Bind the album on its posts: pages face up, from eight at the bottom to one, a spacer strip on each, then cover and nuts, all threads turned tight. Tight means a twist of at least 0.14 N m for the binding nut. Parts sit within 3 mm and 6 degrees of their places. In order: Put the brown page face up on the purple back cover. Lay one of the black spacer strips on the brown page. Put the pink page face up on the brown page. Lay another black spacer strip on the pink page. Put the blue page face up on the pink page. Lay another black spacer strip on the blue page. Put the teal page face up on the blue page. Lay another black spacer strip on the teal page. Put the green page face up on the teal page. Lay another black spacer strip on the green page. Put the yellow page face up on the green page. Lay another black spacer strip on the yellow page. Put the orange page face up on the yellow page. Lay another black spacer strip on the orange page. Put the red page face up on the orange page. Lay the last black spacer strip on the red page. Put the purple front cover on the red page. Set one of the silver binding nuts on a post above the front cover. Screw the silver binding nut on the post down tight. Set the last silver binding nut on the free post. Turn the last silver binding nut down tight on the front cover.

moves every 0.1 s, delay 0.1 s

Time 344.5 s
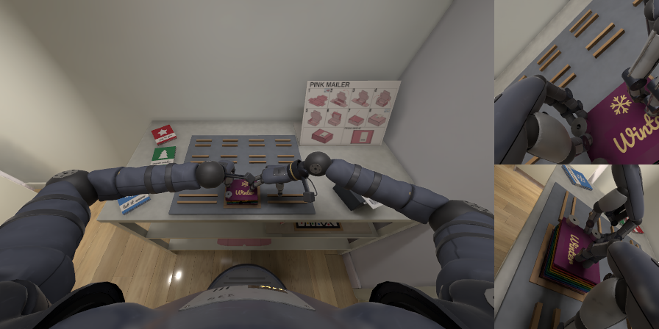C552 R520643325485599503403484517096t516491624i524604624m506602626r490540566l479539559e618594279 L485641335499600500484500401017t517470624i524437626m506438625r490460559l479461553e401589296 E500552

Ri500498501 L501500500500519499500t497475490i498514495m500512495r500499498
L501500500500515500500t496472488i498515494m500512494l500499499
L501500500500509500500t495471488i498516494m500513494r500499499l500499499
Lr499499499
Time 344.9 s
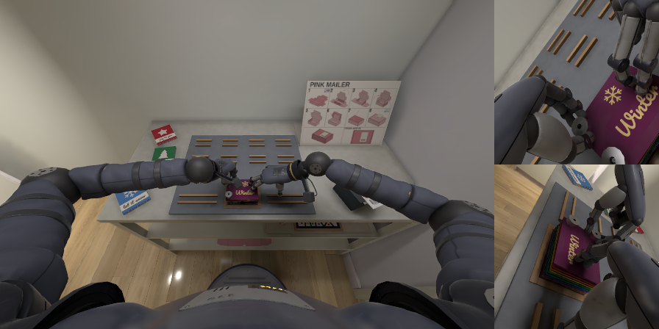C552 R520643325485599503403485517096t516491624i524603625m506602625r490540566l479539559e618594279 L485641335500600500457500410016t520469624i523437626m505440625r490459557l478460551e396584294 E500552

Lt494472488i498517494r499498499l500499500
hold
Lt492473488i498516494m500512494
hold
L501500500500501500500t491474489i497515494
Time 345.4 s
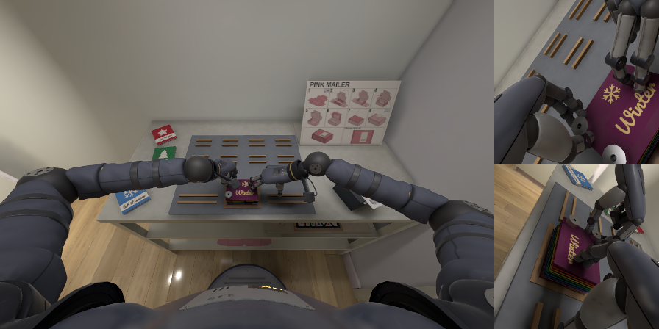C552 R520643325485599503403485517096t516491624i524603625m506602625r490540566l479539559e618594279 L485641335500600500455500411016t520469624i524437626m505440625r490457556l478458551e395584294 E500552

Rm499498501 L500500500500505500500
L500500500500509500500t492472488
L500500500500511500500
L500500500500511500500
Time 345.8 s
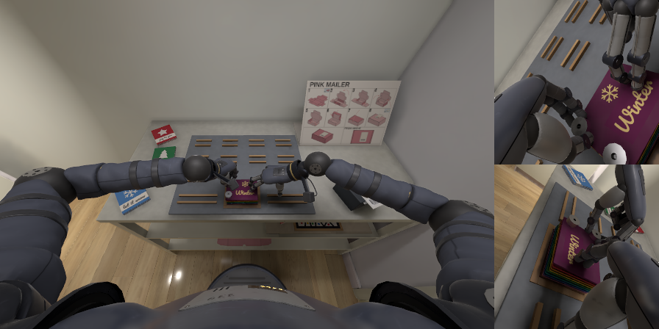C552 R520643325485599503403485517096t516491624i524603625m506603625r490540566l479539559e617594279 L485641335500600500449500414016t519469624i523437625m505440625r490457556l478458551e395583293 E500552

L500500500500507500500t491472488i498516495
hold
hold
L500500500499505500500t490472488m501513494
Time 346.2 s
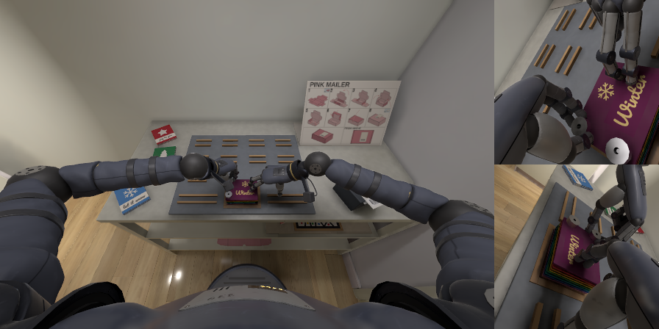C552 R520643325485599503403485517096t516491624i524603625m506603625r490540566l479539559e618594279 L485641335500600501441500419016t519469624i523437625m505440625r490457556l478458551e394581293 E500552

L500500500499510500500
L500500500500515500500
L500500500500517500500t490473488m500512494
L501500500500513500500
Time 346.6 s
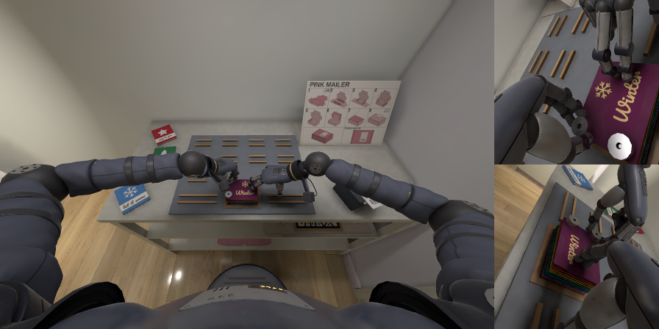C552 R520643325485599503403484517096t516491624i524603625m506602625r490540566l479539559e618594279 L485641335500600500432500427016t518469624i523436626m505439625r490457556l478458551e392579293 E500552

Lt502479492i498517494m500508496
L501500497499502500500t515487496i498515495m500509496e500495502
Lt513497501i499512496m500507498
Rm499496501 Lt512499502i499510497m500506498
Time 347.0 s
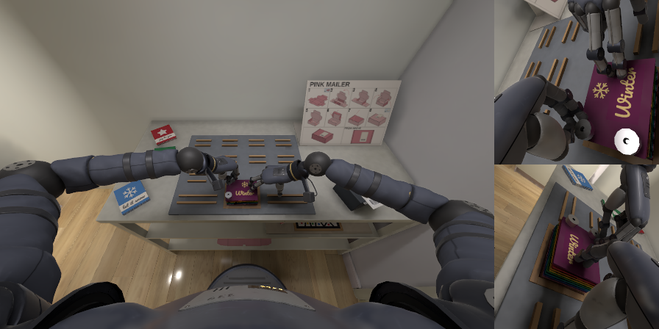C552 R520643325485599503403484516096t516491624i524603625m507603625r490540566l479539559e617594279 L485640336500600501424500435000t504450616i523441625m506445623r490457556l478458551e392577293 E500552

Lt511502503i499509497m499505498
Lt509504504i498508498m499505498
Lt508509505i498503499m499501499r500501502l500501501
Lt506519507i500495500m500493500r500502505l501501503
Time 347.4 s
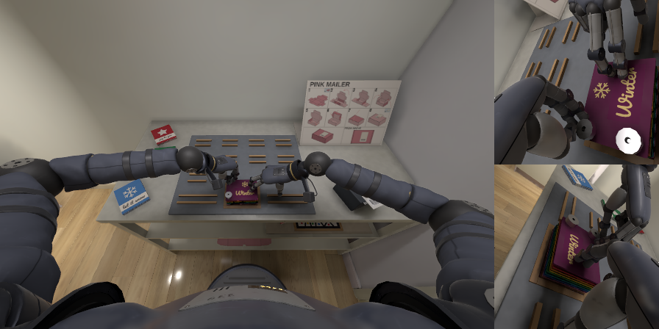C552 R520643325485599503403484516096t516491624i524603625m506603625r490540566l479539559e617594279 L485640336500600501424501435000t505450617i524440626m506443625r490457556l478458551e392576293 E500552

Lt505526507i500490500m500487500r501504507l501503506
Rm500495500 Lt506529507i500489500m500488500r500502507l501502507
Lt509531507
Rm500495501 Lt513528505i500497500r500499503
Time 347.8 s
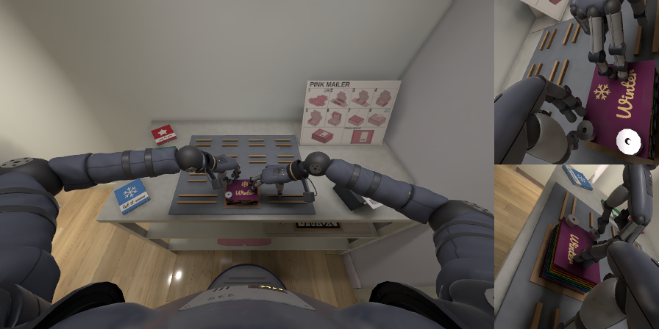C552 R520643325485599503403484517096t516491624i524603625m506603625r490540566l479539559e617594279 L485639336500600501424500435022t504467621i524430626m506430625r490460564l479461558e392576294 E500552

Lt512512502l500500501
Lt504498500r500500501
Lt500493500
hold
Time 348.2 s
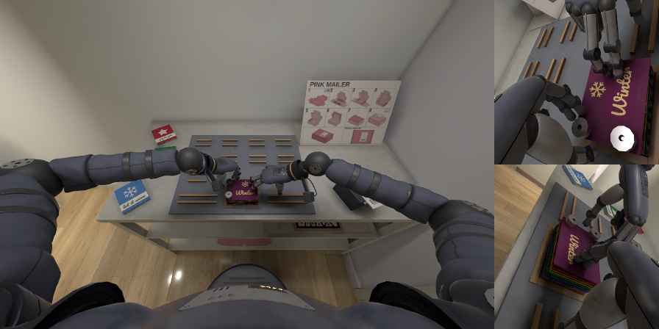C552 R520643325485599503403485517096t516491624i524603625m506603625r490540566l479539559e617594279 L485641335500600500424500435039t517483625i524429626m506429625r490460566l478461559e392576294 E500552

Lt498496500
Rm501495501
hold
hold
Rm500494501 L500500500500494500500t500499500i500501500m500501500
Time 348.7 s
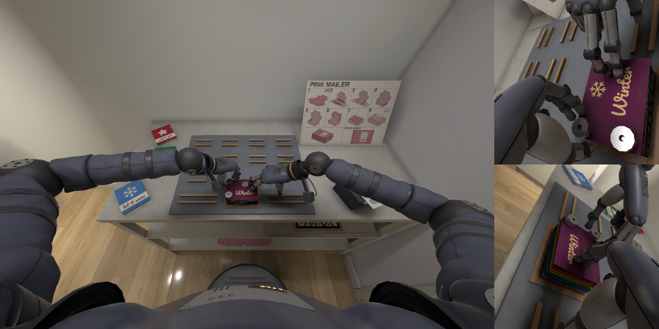C552 R520643325485599503403485517096t516491624i524603625m506603625r490540566l479539559e617594279 L485641335500600500424500435033t515477625i524429626m506429625r490460566l478461559e392576294 E500552

L500500500500485500500
L500501500500470501500
L501501500500459501500
L501500500501463500500
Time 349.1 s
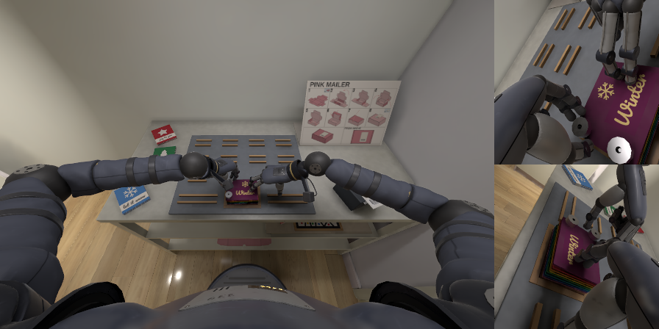C552 R520643325485599503403485517096t516491624i524603625m506602625r490540566l479539559e618594279 L485641335500600499448499415032t515477625i524431625m506430625r490460566l478461559e394581293 E500552

L500500501501474500500
L500500501500487500500e509504505
hold
hold
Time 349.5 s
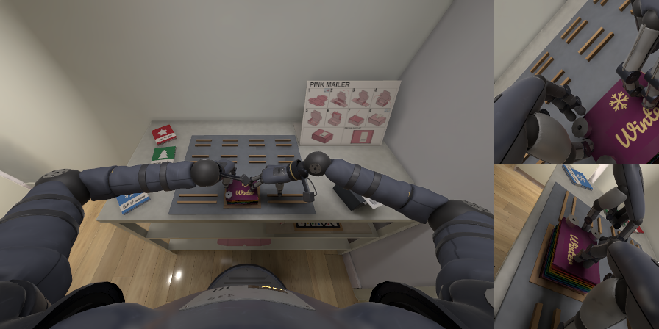C552 R520643325485599503403485517096t516491624i524603625m506602625r490540566l479539559e617594279 L485640335500600500478500402032t515477625i524430625m506430625r490460566l478461559e399587295 E500552

L500501500500500501500
hold
L500500500500500500500
Lt500494500i500505500m500505500
L501500499m500511500
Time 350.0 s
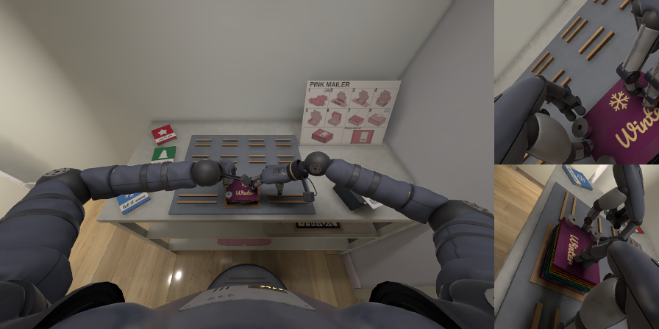C552 R520643325485599503403485517096t516491624i524603625m506602625r490540566l479539559e617594279 L485641335500600500478500402032t515477625i524430625m506430625r490460566l478461559e400587296 E500552

L501500499t500494500i500506500m500505500
L501500499t500499500i500506500m500506500
Lt500497499i500501500m500503499
Rm500496501 Lt501486496i499506498m500508497r500500499l501500499
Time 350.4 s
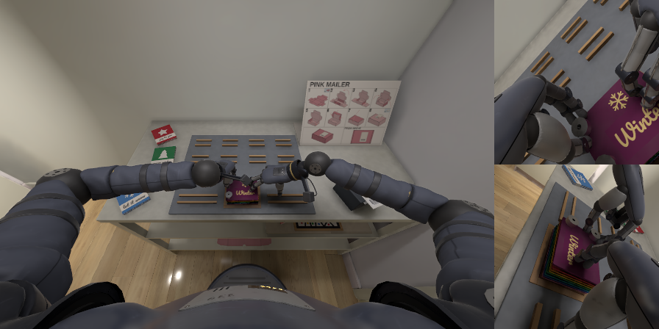C552 R520643325485599503403485517096t516491624i524603625m506602625r490540566l479539559e618594279 L485640334500600500478500402021t515472625i524436626m506436626r490460566l478461559e400587296 E500552

Lt503475491i498510496m500512494r500500497l501500497
Lt504470489i498514495m499515493
Lt504471489m499515493r500500497
L501499500t504470488i497515495m499516493r500500497l501499497
hold
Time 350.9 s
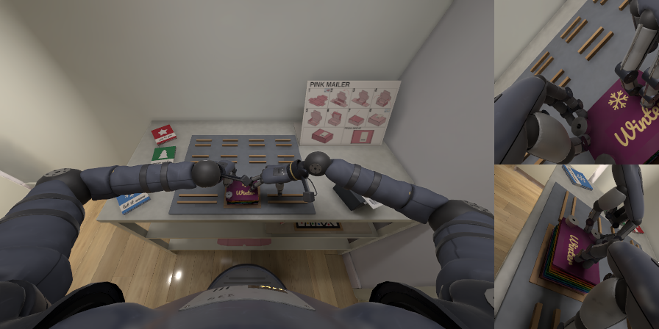C552 R520643325485599503403485517096t516491624i524603625m506601625r490540566l479539559e618594279 L485641334500600500478500402017t514469624i525437625m505438625r490460563l479461557e400587296 E500552

L501499500500503500500t505471488r500500497
Rm500497501 L500499500500507500500r500499497l500500498
L500499500500513500500
L501499501500517500500t504472489m501514493r500499497l500499498
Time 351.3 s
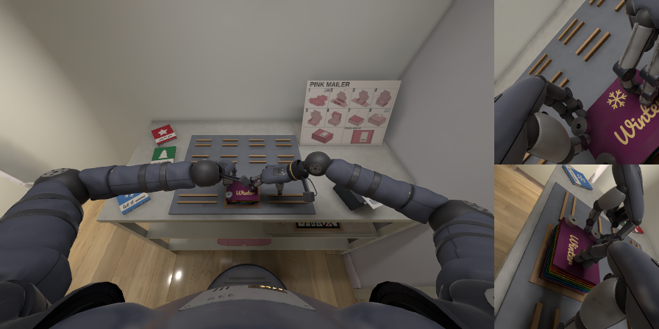C552 R520643325485599503403484517096t516491624i524603625m506602625r490540566l479539559e618594279 L485641334500600500473500404016t514469624i524437625m504438625r490460559l479460554e399586295 E500552

L501499500500518500500
L501499500500518500500t501473489r500499498l500499499
Rm500498501 L501500500500519500500t500474490i498514495m500513494
L501500499499518499500t498474490m500512495r499499499l500499499
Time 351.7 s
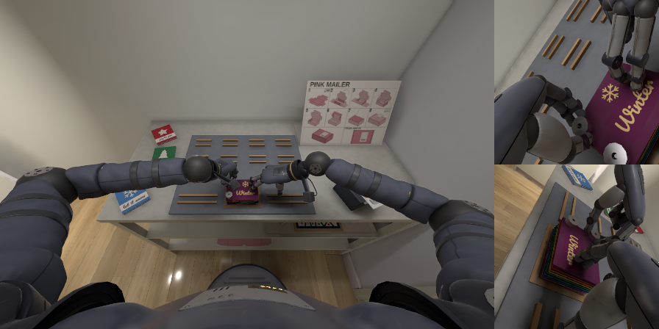C552 R520643325485599503403484517096t516491624i524603625m507601625r490540566l479539559e618594279 L485640334499600500450500414016t518469624i523436626m505439625r490459557l479459552e395583293 E500552

L501499499499514499500t496474490m500511495r499498499e495488500
L502499499500510500500
L502499499500506500500t493475490
Rm499498501
